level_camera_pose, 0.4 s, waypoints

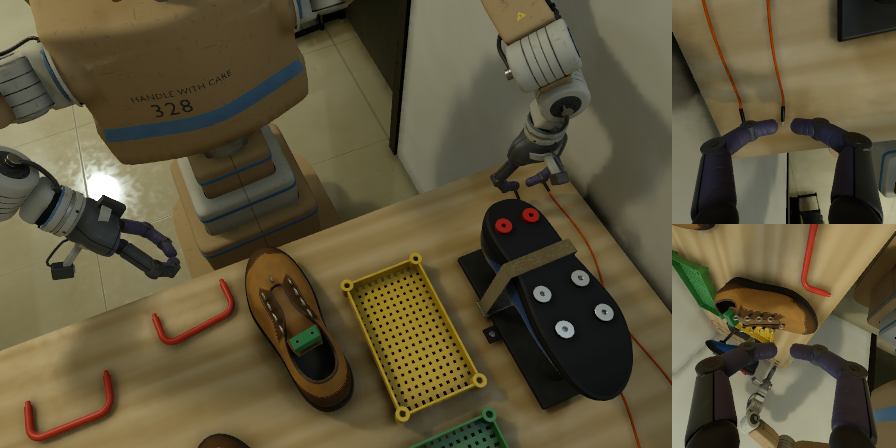R -262 622 285, 63 77 -7, -45 44 78, 12, tips 0 -15 130, 0 14 130. L 295 757 477, 4 100 -5, -97 3 -23, 12, tips 0 15 130, 0 -14 131. Base. Camera 794, -5 88 48, 100 5 0
R435656321563577493455544578012t500500500i500500500 L574689369504600495403503477012t500500500i500500500 B500500500

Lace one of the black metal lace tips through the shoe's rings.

L575700369500600500403500476013
